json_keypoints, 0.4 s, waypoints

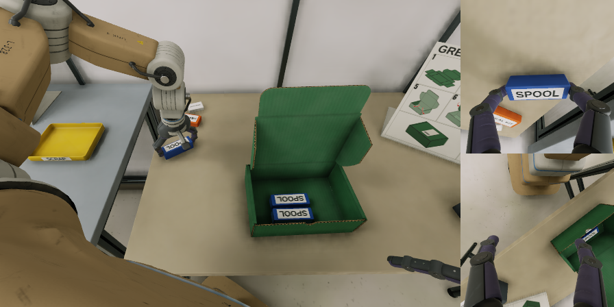R 297 -204 953, 10 25 -96, 6 97 25, 126, tips 0 -75 146, 0 74 147. L 387 433 824, 10 24 -97, -91 41 0, 92, tips 0 55 146, 0 -53 147. Base. Head 32 50. Camera 88 42 1340, 54 34 -77, 54 -84 0
{"right": {"points": [284.9, -234.1, 1068.8, 292.9, -274.9, 934.6, 301.5, -133.9, 971.7], "thumb": [0.0, -74.6, 146.2], "index": [0.0, 73.9, 147.1]}, "left": {"points": [374.8, 404.3, 939.7, 336.1, 455.9, 824.1, 438.1, 410.0, 823.6], "thumb": [0.0, 55.2, 146.2], "index": [0.0, -53.3, 147.0]}, "base": [0.0, 0.0, 0.000], "head": [0.565, 0.872]}

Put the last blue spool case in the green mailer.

{"right": {"points": [284.8, -234.1, 1068.8, 292.8, -274.8, 934.5, 301.4, -133.8, 971.8], "index": [0.0, 74.0, 147.0]}, "left": {"points": [376.1, 402.6, 940.1, 344.0, 451.1, 824.4, 432.8, 411.3, 824.1], "thumb": [0.0, 34.9, 145.7], "index": [0.0, -25.2, 145.2]}}
